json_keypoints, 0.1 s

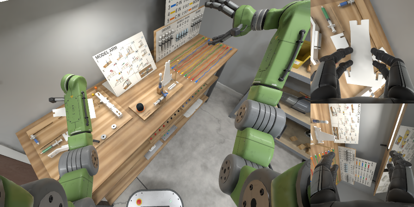R 697 -248 511, 67 66 -34, 15 33 93, 126, tips 18 -74 147, 18 74 147, -18 74 147, -18 -74 147. L 545 442 143, 11 50 -86, 93 26 27, 41, tips 19 27 146, 18 -30 146, -18 -32 146, -18 35 146. Base. Head -2 53. Camera 109 -3 769, 60 -2 -80, -3 -100 0
{"right": {"points": [617.2, -327.8, 552.2, 686.7, -272.6, 443.3, 708.1, -224.2, 579.5], "thumb": [18.4, -73.9, 146.6], "index": [18.4, 73.9, 146.6], "middle": [-18.4, 73.8, 146.7], "ring": [-18.4, -73.8, 146.7]}, "left": {"points": [531.9, 381.8, 246.2, 573.2, 449.5, 151.1, 516.2, 433.5, 134.8], "thumb": [18.5, 27.4, 146.0], "index": [18.4, -30.0, 146.3], "middle": [-18.4, -31.9, 146.2], "ring": [-18.4, 35.1, 146.2]}, "base": [0.0, 0.0, 0.000], "head": [-0.027, 0.928]}

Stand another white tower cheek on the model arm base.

{"right": {"points": [616.9, -327.7, 552.3, 686.3, -272.5, 443.3, 707.9, -224.2, 579.5], "thumb": [18.4, -73.8, 146.7], "index": [18.4, 73.6, 146.7], "middle": [-18.4, 73.6, 146.7], "ring": [-18.4, -73.6, 146.7]}, "left": {"points": [527.7, 305.0, 247.0, 569.3, 385.3, 164.9, 524.6, 383.0, 153.0], "thumb": [18.5, 19.8, 144.1], "index": [18.4, -17.6, 143.1], "middle": [-18.4, -18.6, 143.1], "ring": [-18.4, 21.4, 144.2]}, "base": [-0.1, 0.1, 0.000]}
